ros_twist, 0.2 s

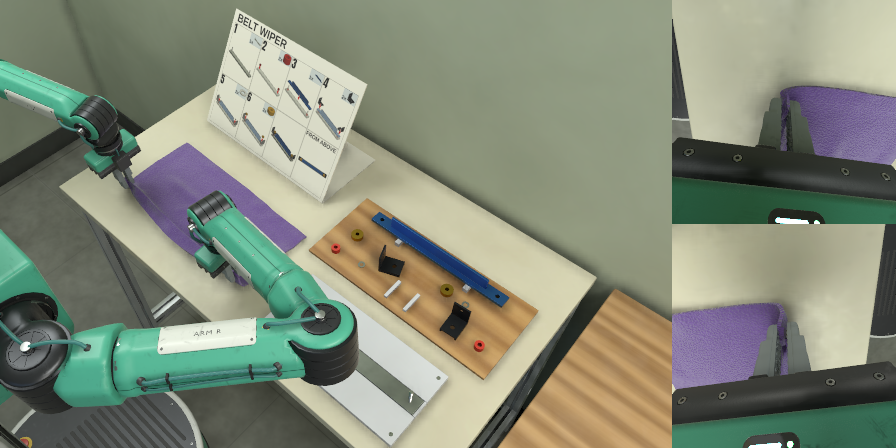R 457 -169 25, 6 1 -100, -100 -2 -6, 8. L 466 217 25, 6 0 -100, 100 0 6, 7. Base. Camera 63 -837 1131, 45 42 -79, 67 -74 -1

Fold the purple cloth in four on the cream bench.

right_twist: {linear: {x: 0.100, y: -0.002, z: 0.124}, angular: {x: -0.02, y: 0.38, z: 0.00}}
right_gripper: {position: 0.008}
left_twist: {linear: {x: 0.099, y: -0.005, z: 0.126}, angular: {x: 0.01, y: 0.34, z: 0.00}}
left_gripper: {position: 0.005}
cmd_vel: {linear: {x: 0.000, y: 0.000}, angular: {z: 0.00}}
